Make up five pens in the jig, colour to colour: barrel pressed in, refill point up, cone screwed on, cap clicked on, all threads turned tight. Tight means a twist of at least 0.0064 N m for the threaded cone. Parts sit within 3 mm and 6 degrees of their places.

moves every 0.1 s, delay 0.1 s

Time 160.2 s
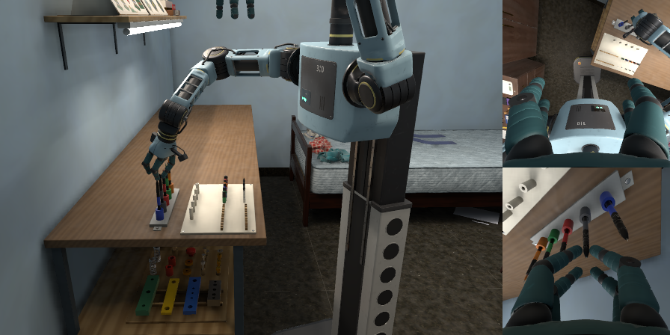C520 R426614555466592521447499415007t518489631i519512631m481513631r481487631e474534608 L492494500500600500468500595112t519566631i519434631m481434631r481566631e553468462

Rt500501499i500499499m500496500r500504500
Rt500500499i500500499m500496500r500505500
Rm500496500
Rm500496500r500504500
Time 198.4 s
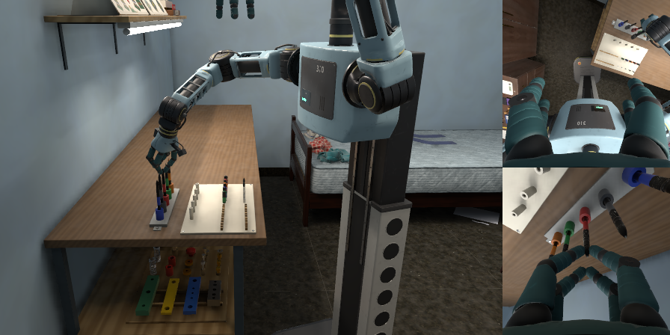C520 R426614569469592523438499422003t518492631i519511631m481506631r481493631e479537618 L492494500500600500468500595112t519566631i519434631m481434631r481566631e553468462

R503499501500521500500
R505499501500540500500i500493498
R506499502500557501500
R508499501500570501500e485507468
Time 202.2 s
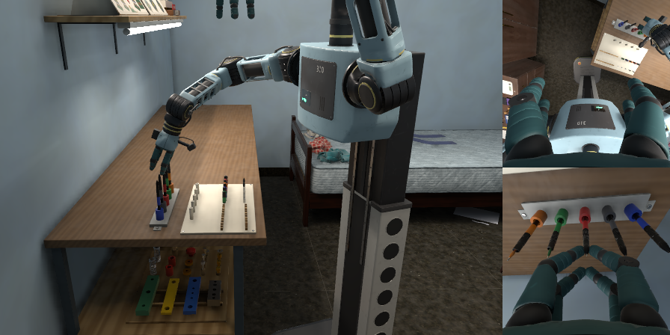C520 R425614567462592500499499400005t518491632i519512631m481506631r481491631e487543628 L492494500500600500468500595112t519566631i519434631m481434631r481566631e553468462

R512471500500457502500t500492499i500507500m500509500r500494500
R524470505500442502500t501494499i500504500r500494500
R543481514500431502500i500501500
R559494522499426502500t501500500
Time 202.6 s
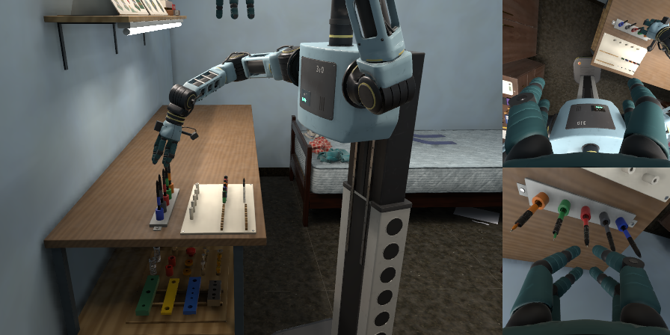C520 R430606567466592481548500412016t518484631i519516631m481514631r481486631e496538636 L492494500500600500468500595112t519566631i519434631m481434631r481566631e553468462

R571505529499424501500
R577510532499423500500
R579511534499423500500
R580512535499422500500
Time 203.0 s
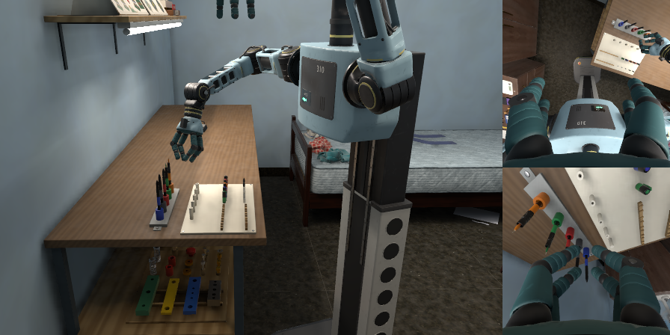C520 R452608577489592462596501473015t519485631i519515631m481515631r481485631e512534646 L492494500500600500468500595112t519566631i519434631m481434631r481566631e552468462

R581513537499422499500e532491511
R581515538499422499500e526494508
R578518537499423498500e518497505
R573524536499424498500e509499502
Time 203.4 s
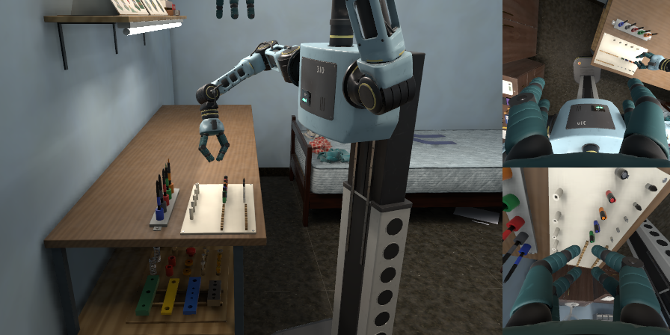C520 R476613588519592466586501551015t519485631i519515631m481515631r481485631e522531649 L492494500500600500468500595112t519566631i519434631m481434631r481566631e552468462

R564533533500427498500
R555542528501430498500
R542549522501438498500
R530552515501448499500
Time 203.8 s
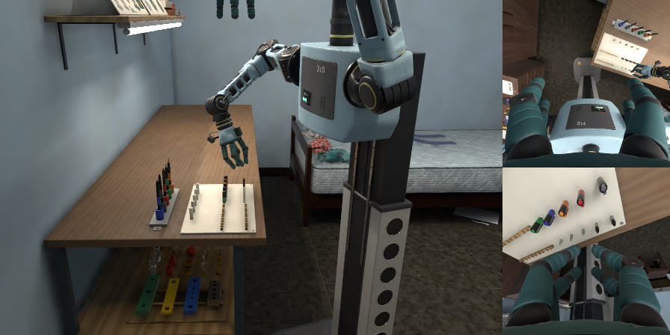C520 R494624598538592488529500596015t519485631i519515631m481515631r481485631e520532648 L492494500500600500468500595112t519566631i519434631m481434631r481566631e552468462

R519545509500465499500
R510535504500480500500
R505524501
R503517500
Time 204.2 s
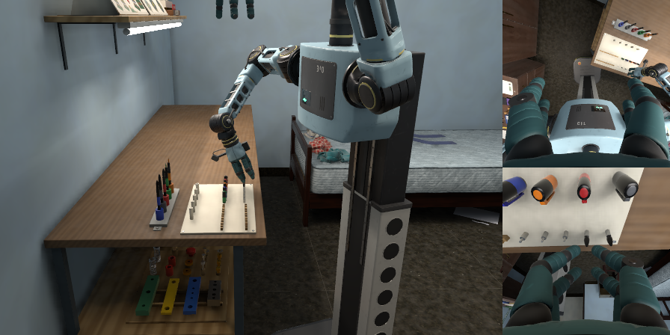C520 R499637600541591500499500600015t519485631i519515631m481515631r481485631e512537646 L492494500500600500468500595112t519566631i519434631m481434631r481566631e552468462

R502511499
R501507499
hold
hold
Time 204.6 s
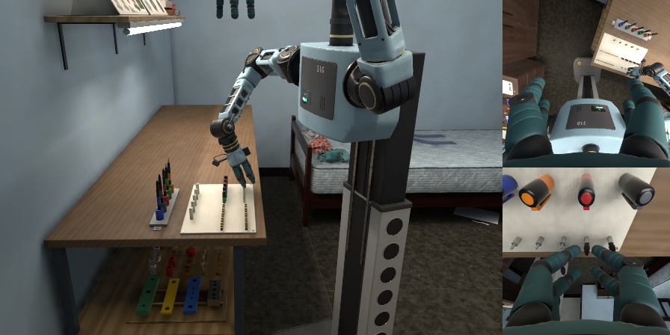C520 R499640600541591501498500600015t519485631i519515631m481515631r481485631e511538645 L492494500500600500468500595112t519566631i519434631m481434631r481566631e552468462

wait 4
R501499500
hold
hold
Rt500506500i500494500m500495500r500504500
hold
R501499500t500506500i500494500m500495500r500504500
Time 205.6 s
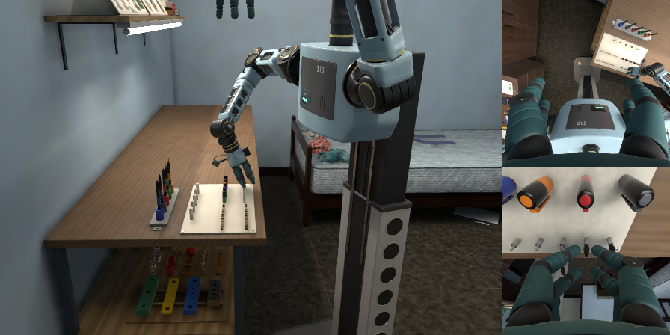C520 R499640600541591501498500600010t519487631i519513631m481513631r481486631e511538645 L492494500500600500468500595112t519566631i519434631m481434631r481566631e552468462

Rt500506500i500494500m500495500r500504500
Rt500501499i500499499m500495500r500504500
Rm500495500r500504500
Rm500496500r500504500
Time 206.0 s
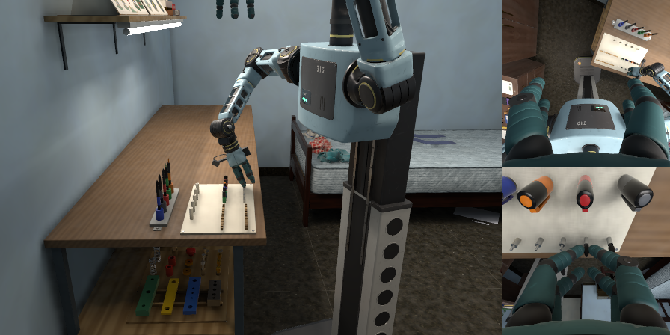C520 R499640600541591501498500600005t519490632i519511632m481508631r481491631e511538645 L492494500500600500468500595112t519566631i519434631m481434631r481566631e552468462

Rm500497500r500504500
Rt500503499i500495498m500497498r500503499
Rt500505498i500492497m500494496r500506497
R501493499
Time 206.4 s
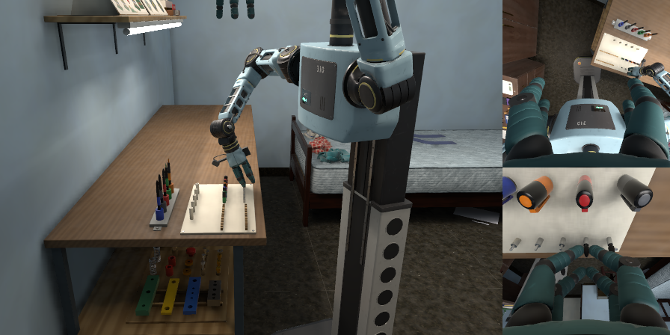C520 R499640601541591501498500600005t519490631i519511631m481506631r481493631e511538645 L492494500500600500468500595112t519566631i519434631m481434631r481566631e552468462

R501481499m500494497
R498466499500489500500
R492451499500471500500
R476445496500452500500
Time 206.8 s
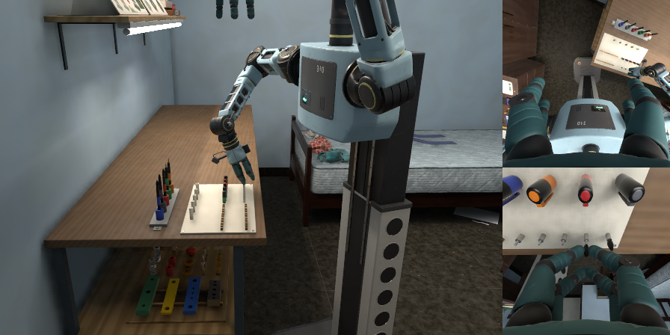C520 R498634601541591502494500600004t519490631i519510631m481506630r481493630e513535646 L492494500500600500468500595112t519566631i519434631m481434631r481566631e552468462

R455447491501439500500
R435452486501433500500
R423457482501431500500
R417459479501431499500e450509469
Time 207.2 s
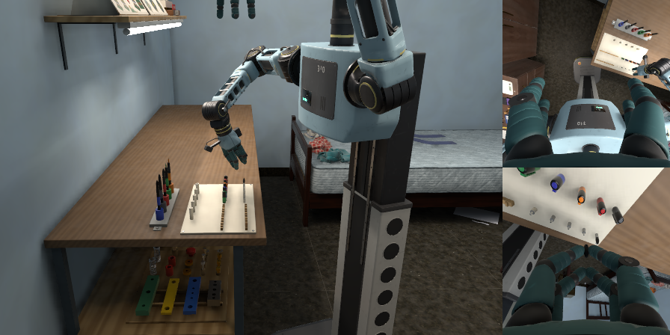C520 R485618599531592524438500579004t519490631i519510631m481506630r481493630e505538642 L492494500500600500468500595112t519566631i519434631m481434631r481566631e552468462

R416459478501431500500
R415460476501431500500
R414463475501430501500
R412471473501430501500
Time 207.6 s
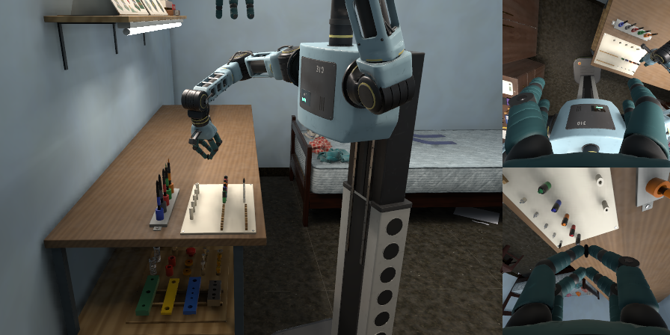C520 R459607592508592539402501519004t519490631i519510631m481506630r481493630e492539633 L492494500500600500468500595112t519566631i519434631m481434631r481566631e553468462

R411482472501431501500
R423497475501441501500
R444513481501457501500
R468519489501473502500
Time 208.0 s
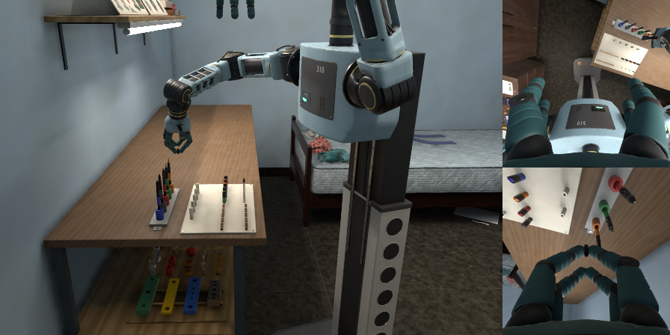C520 R432602585482592536411501453004t519490631i519510631m481506630r481493630e485539626 L492494500500600500468500595112t519566631i519434631m481434631r481566631e553468462

R485516494
hold
hold
hold
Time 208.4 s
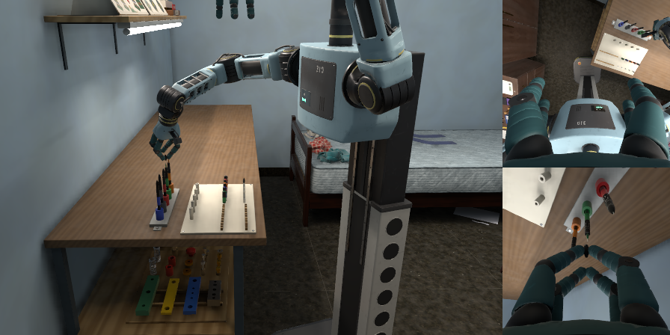C520 R426607583475591533420500439004t519490631i519510631m481506630r481493630e484540625 L492494500500600500468500595112t519566631i519434631m481434631r481566631e553468462

hold
R501499499500500500500
hold
hold
hold
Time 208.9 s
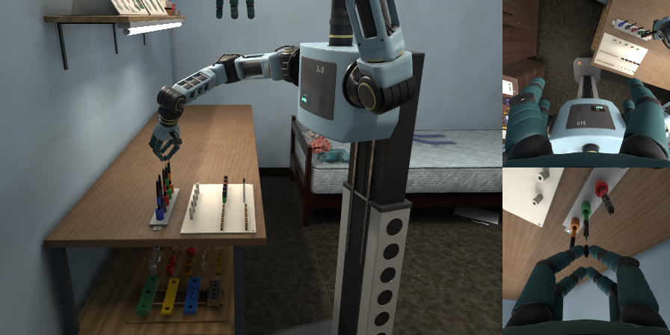C520 R426607582475591533421500439004t519490631i519510631m481506630r481493630e484540625 L492494500500600500468500595112t519566631i519434631m481434631r481566631e553468462

R502500498
R503501497499500500500
R503503497
R502504498
R502507500
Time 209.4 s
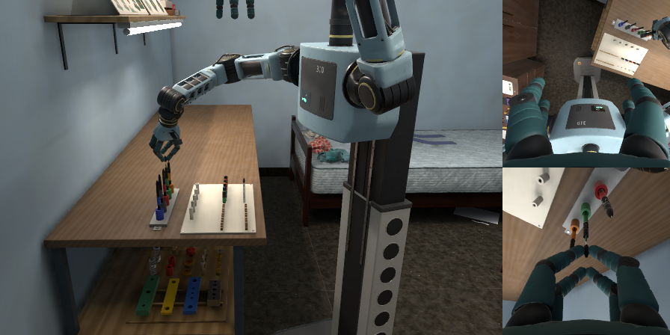C520 R427608582475591532421500439004t519490631i519510631m481506630r481493630e484541625 L492494500500600500468500595112t519566631i519434631m481434631r481566631e553468462

R501509500
R501511501
R501511500
R501510500
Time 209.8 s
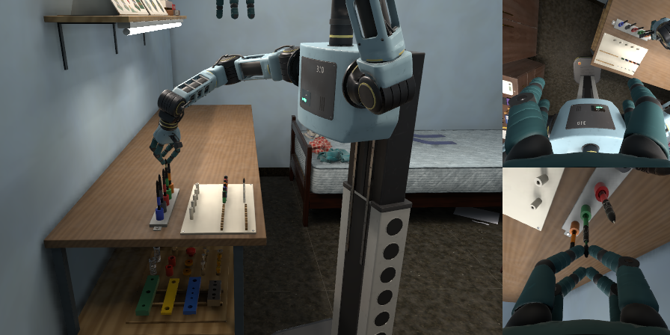C520 R427611582475592532421500439004t519490631i519510631m481506630r481493630e484542624 L492494500500600500468500595112t519566631i519434631m481434631r481566631e553468462

R501508500500502501500
R502506500500514501500e494500492
R504503501500529501500
R505501501500549501500
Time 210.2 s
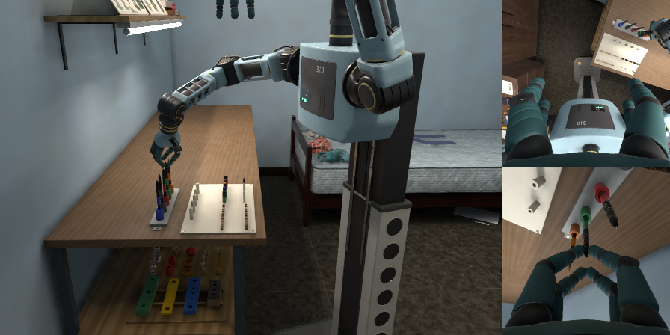C520 R427614582478591534415499448004t519490631i519510631m481506630r481493630e483542622 L492494500500600500468500595112t519566631i519434631m481434631r481566631e553468462

R507499500500564501500
R508499499500573501500
R508499498500577500500
R508499496500579500500
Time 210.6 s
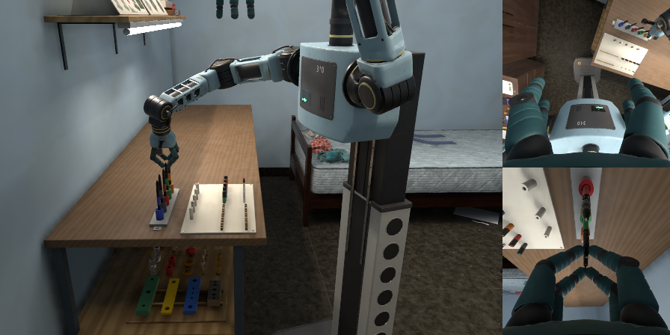C520 R429614583505592540401499515004t519490631i519510631m481506630r481493630e478545614 L492494500500600500468500595112t519566631i519434631m481434631r481566631e553468462

R508499495500580501500
R507499494501580501500
R506499493501580501500
R504499493501580500500
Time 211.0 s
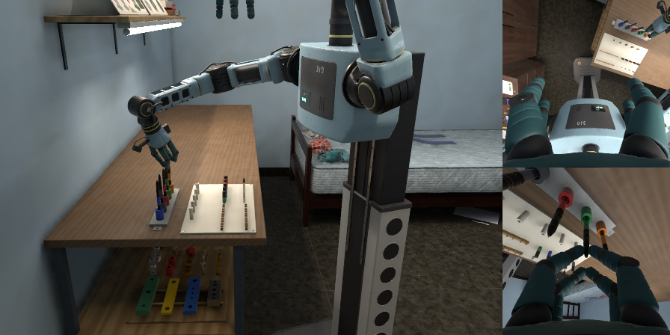C520 R431614581532592523446498584004t519490631i519510631m481506630r481493630e476547610 L492494500500600500468500595112t519566631i519434631m481434631r481566631e553468462

R503500493500580500500
R501499493500580501500
R500499493500580501500
R498499494500580501500
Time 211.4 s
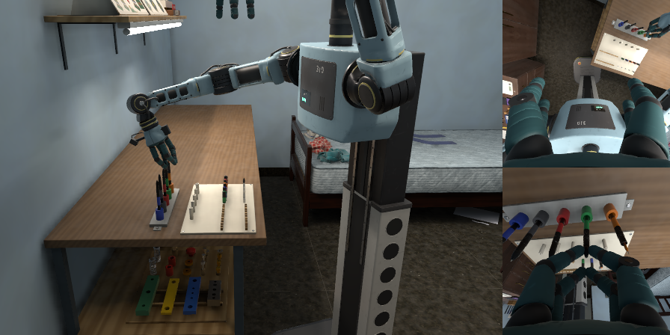C520 R432614578538592491527498596004t519491631i519510631m481506630r481493630e480549615 L492494500500600500468500595112t519566631i519434631m481434631r481566631e553468462

R497499495500580500500
R496499496500580500500
R495499496499580500500
R495499498499580501500
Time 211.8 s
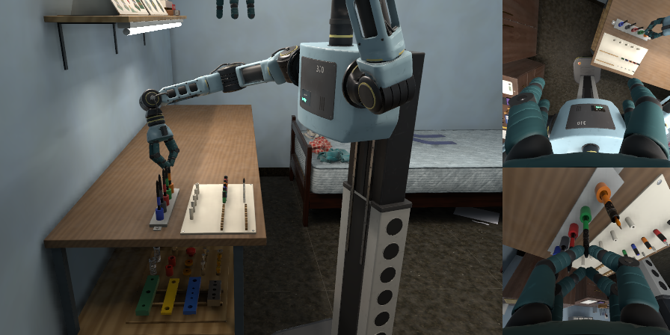C520 R430614576518592467590498544004t519491631i519510631m481506630r481493630e488548627 L492494500500600500468500595112t519566631i519434631m481434631r481566631e553468462

R495499499499581501500
R495499501499581501500
R496499501499580501500
R497499502498580501500
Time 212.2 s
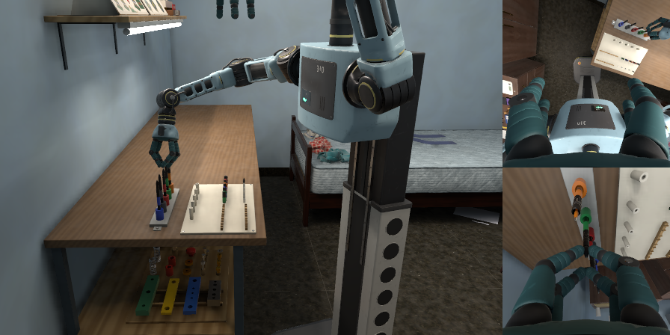C520 R427614577486593465593500462004t519491631i519510631m481506630r481493630e497544636 L492494500500600500468500595112t519566631i519434631m481434631r481566631e552468462

R497499503498580502500e506492506
R498499504498580502500
R498498504499579502500
R499498504499572502500
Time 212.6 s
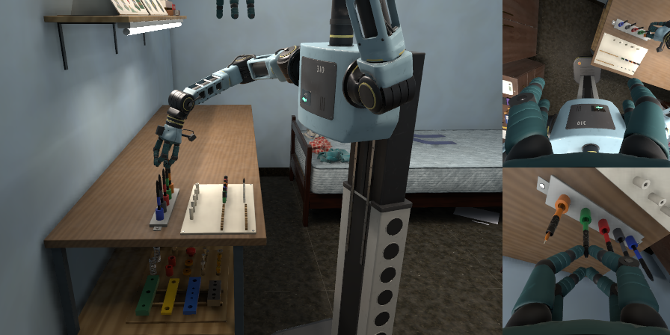C520 R426614579464592487535500406003t519490631i519510631m481506630r481493630e498543637 L492494500500600500468500595112t519566631i519434631m481434631r481566631e552468462

R500498504499561502500
R500498503500541502500
hold
R501499501500510501500
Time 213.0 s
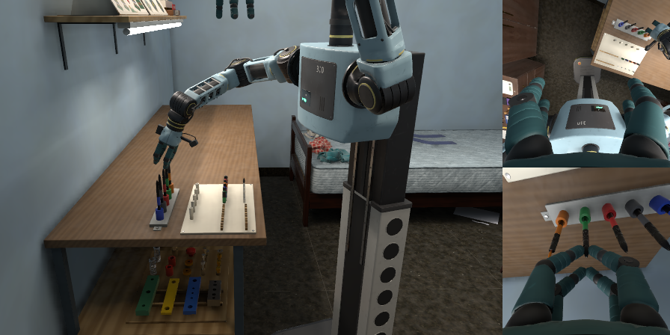C520 R425614580461592507483500401003t519491631i519510631m481506630r481493630e494546634 L492494500500600500468500595112t519566631i519434631m481434631r481566631e552468462

Ri500495498m500495498r500504498
hold
Ri500495499m500496499r500503499
Rt500503499i500496499m500497499r500502499
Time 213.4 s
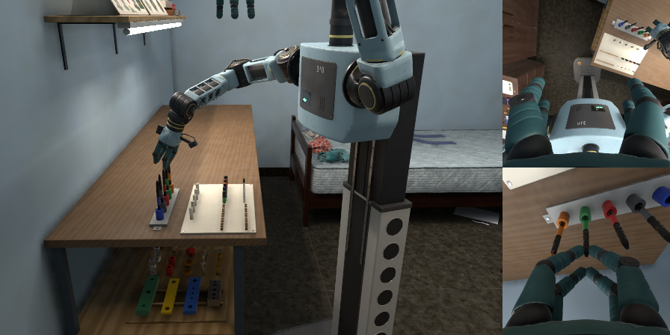C520 R425614580460592508480499402004t519491631i519510631m481506630r481493630e494546634 L492494500500600500468500595112t519566631i519434631m481434631r481566631e553468462

R501499498500497500500t500501500i500499500m500499500r500501500
R501499498500493500500t500499500i500501500m500501500r500499500
R501499497500481500500t500497500i500503500m500503500r500497500
R502499496500467500500t500495500i500505500m500505500r500495500
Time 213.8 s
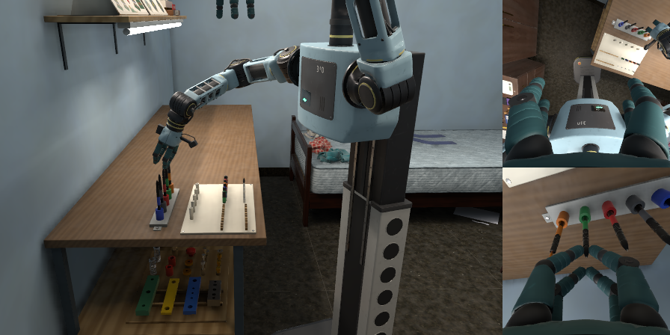C520 R425614580460592505486500401007t519489631i519512631m481507631r481491631e495546634 L492494500500600500468500595112t519566631i519434631m481434631r481566631e552468462

R502499495500449499500t500493500i500506500m500509500r500493500
R503499494500435499500t500496500i500504500r500494500
R503498494500426500500
R504498493500422500500m500503500r500497500
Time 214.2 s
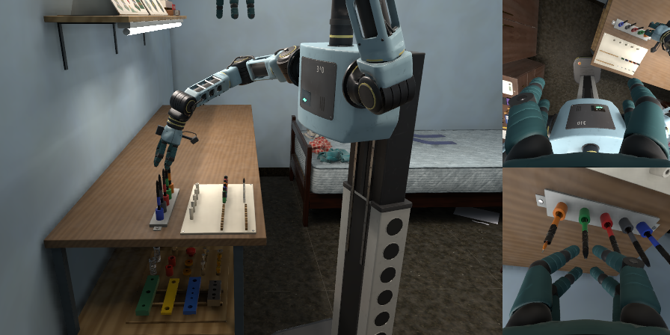C520 R426614578466592483544499410017t519483631i519517631m481515631r481485631e498543638 L492494500500600500468500595112t519566631i519434631m481434631r481566631e552468462

R505498494499420501500
R506498494499419500500
R507497495498418500500
R508497497498418500500e472512474
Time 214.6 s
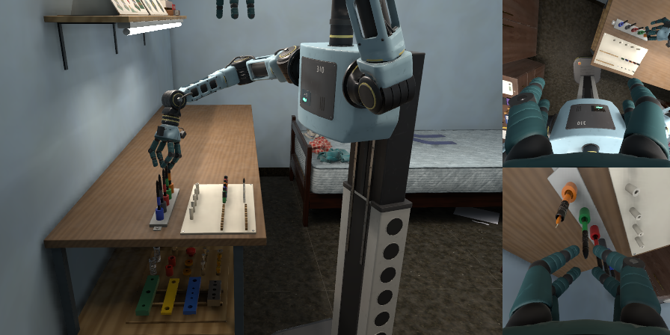C520 R427614576491593464596499472017t519483631i519517631m481516631r481483631e496544635 L492494500500600500468500595112t519566631i519434631m481434631r481566631e552468462

R509497498498418500500e468511468
R509498500499418500500
R508498502499418500500
R507498503500418499500
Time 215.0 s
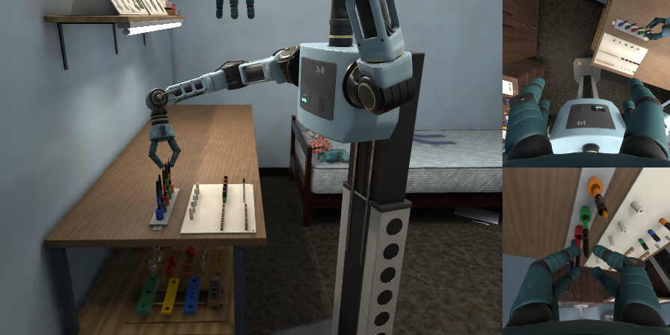C520 R430614576522592468584499554017t519483631i519517631m481516631r481483631e486548625 L492494500500600500468500595112t519566631i519434631m481434631r481566631e553468462

R507498505500418499500
R505498506501419499500
R504498507501419499500
R502499507501419500500
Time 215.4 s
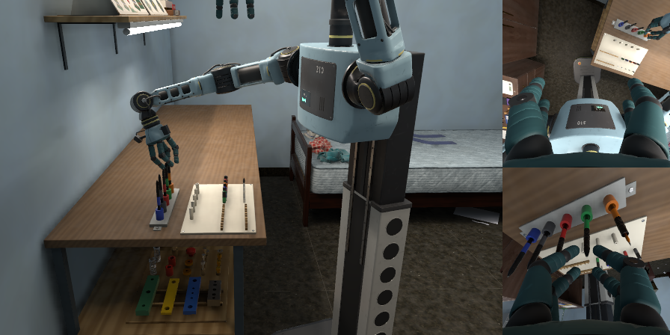C520 R432614579539592495515499599017t519483631i519517631m481516631r481483631e479549614 L492494500500600500468500595112t519566631i519434631m481434631r481566631e553468462

R500499507501418500500
R498498507501418500500
R497499505501419499500
R496498505501419499500
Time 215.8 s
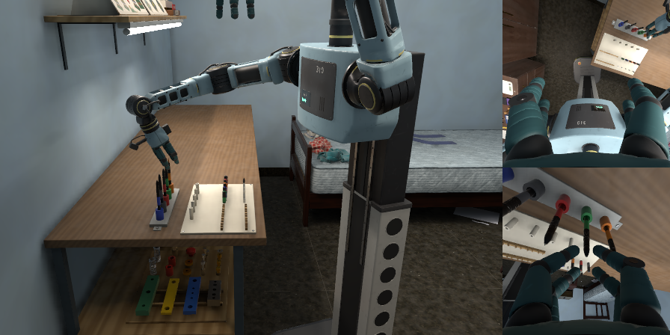C520 R431614582529592527435498576017t519483631i519517631m481516631r481483631e477547610 L492494500500600500468500595112t519566631i519434631m481434631r481566631e553468462

R495499503501419499500
R494499502501419499500
R494499500501419499500
R495499499501421499500
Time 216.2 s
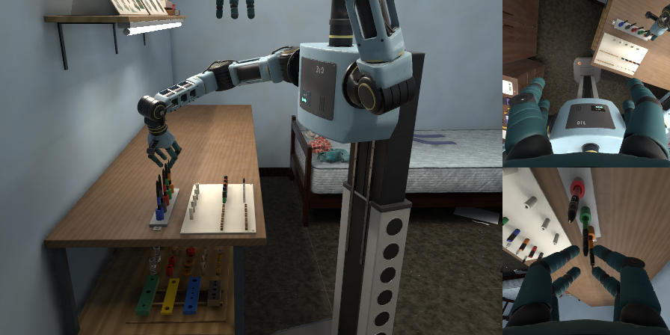C520 R428614583499591541400498501017t519483631i519517631m481516631r481483631e479545616 L492494500500600500468500595112t519566631i519434631m481434631r481566631e553468462

R496499497500429499500
R497499497500440499500
R499499497500460499500
hold
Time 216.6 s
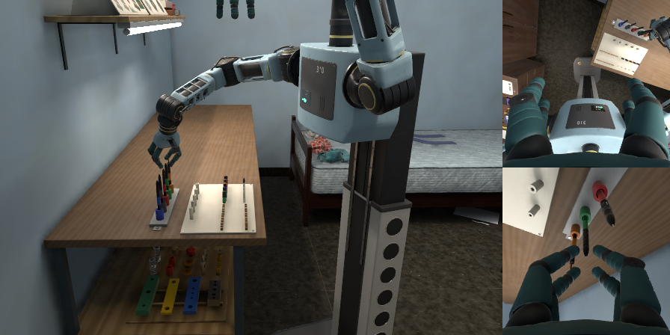C520 R426614582474591531422499438017t519483631i519517631m481516631r481483631e484542624 L492494500500600500468500595112t519566631i519434631m481434631r481566631e552468462

hold
R500499499500497500500
hold
hold
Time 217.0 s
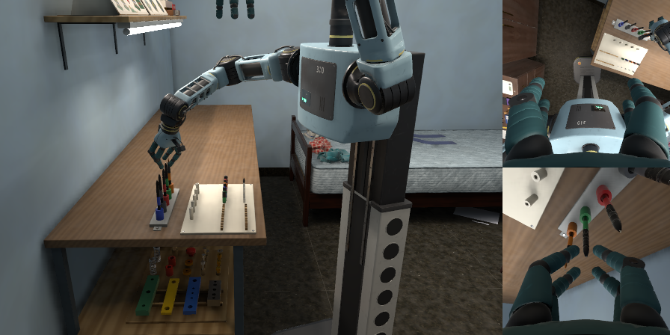C520 R426614582472592529427500431017t519483631i519517631m481516631r481483631e485542625 L492494500500600500468500595112t519566631i519434631m481434631r481566631e552468462

hold
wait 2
Rt500505500i500494500m500495500r500504500
hold
Ri500494500r500504500
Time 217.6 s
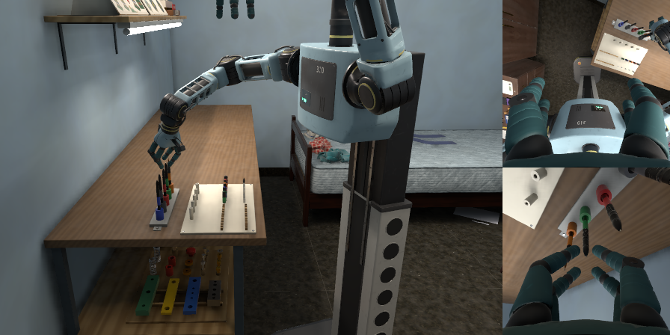C520 R426614582472592529427499431011t519487631i519514631m481514631r481485631e485542625 L492494500500600500468500595112t519566631i519434631m481434631r481566631e552468462

R502500499t500505500i500494499m500495500r500505500
Rt500505500i500494499m500495500
Rt500501500i500499500m500495500r500504500
Rt500499500m500495500r500505500
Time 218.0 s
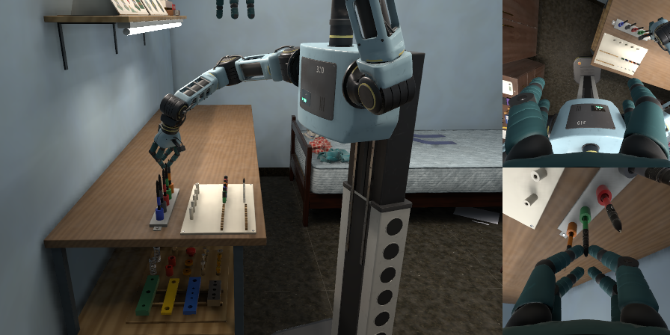C520 R426614582472592529427499431005t519490632i519510632m481508631r481490631e485542625 L492494500500600500468500595112t519566631i519434631m481434631r481566631e552468462

Rm500496500
Rr500505500
R501499500t500504499i500494498m500497499r500503499
Rt500506498i500491497m500494497r500506497
hold
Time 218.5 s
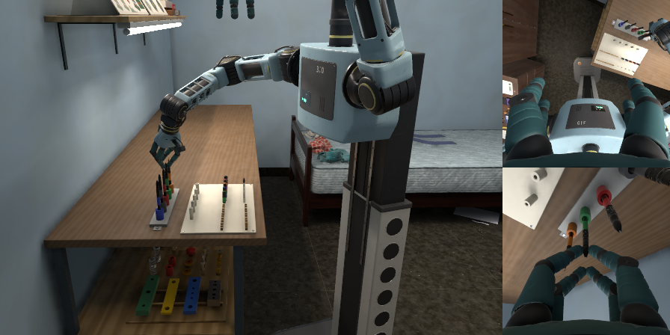C520 R426614582472592529427499431004t519490631i519510631m481506631r481493631e485542625 L492494500500600500468500595112t519566631i519434631m481434631r481566631e552468462

R502499500500508500500t500506498i500492497m500493497
R503499500500521501500e491499489
R504499501500540501500
R506499501500557501500t500505498
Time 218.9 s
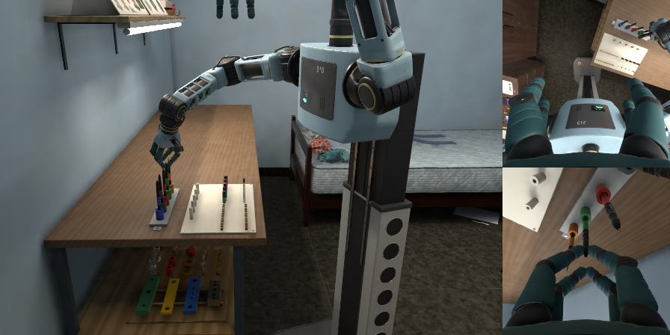C520 R426614582477592533417499445003t519490631i519509631m481505631r481493631e483542623 L492494500500600500468500595112t519566631i519434631m481434631r481566631e552468462

R507499501500570501500
R509499499501577500500
R509499498501580500500
R509499496501580501500
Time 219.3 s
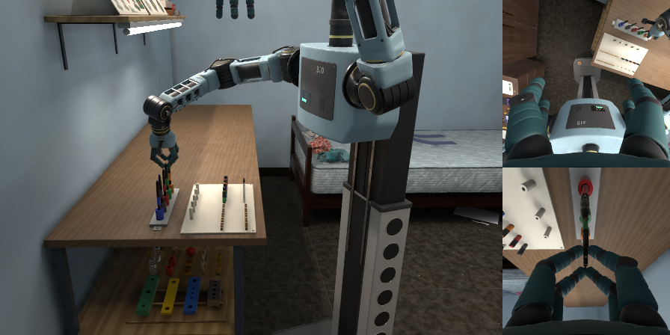C520 R429614583506592540402499517003t519490631i519509631m481505631r481493631e478545614 L492494500500600500468500595112t519566631i519434631m481434631r481566631e552468462

R509499495500581501500
R508499494500581501500
R506499493500581501500
R504499492500581501500
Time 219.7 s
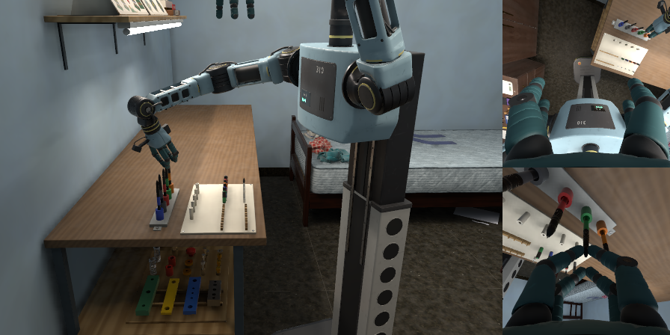C520 R432614581533592522448498586003t519490631i519509631m481505631r481493631e477547610 L492494500500600500468500595112t519566631i519434631m481434631r481566631e553468462

R503499492501581500500
R501499492500581500500
R500499493500581500500
R498499493500581501500
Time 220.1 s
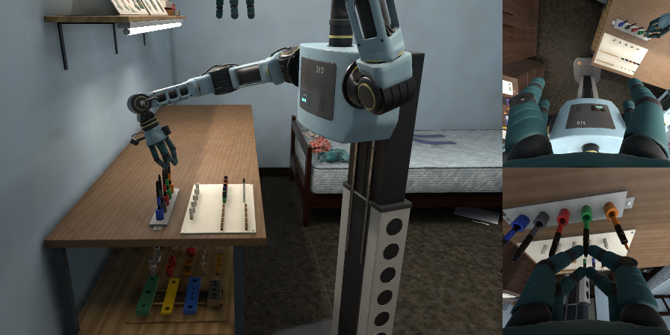C520 R432614578538592490530498595003t519490631i519509631m481505631r481493631e480549615 L492494500500600500468500595112t519566631i519434631m481434631r481566631e553468462

R497499494500581501500
R495499495500581501500
R495499497499581500500
R494498498499582500500e531483536
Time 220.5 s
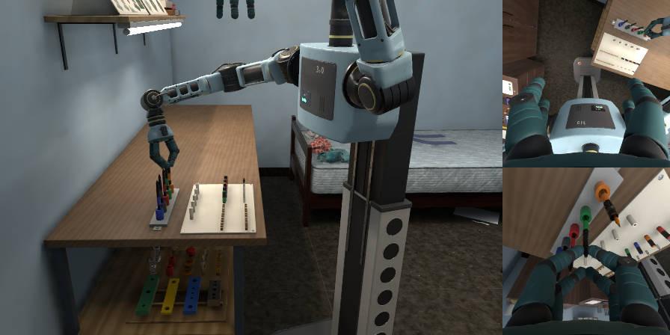C520 R430614576516593466592499540003t519490631i519509631m481505631r481493631e489548628 L492494500500600500468500595112t519566631i519434631m481434631r481566631e553468462

R494499499499582501500e529482531
R495499500499582501500
R496499501498581501500
R497499503498581501500
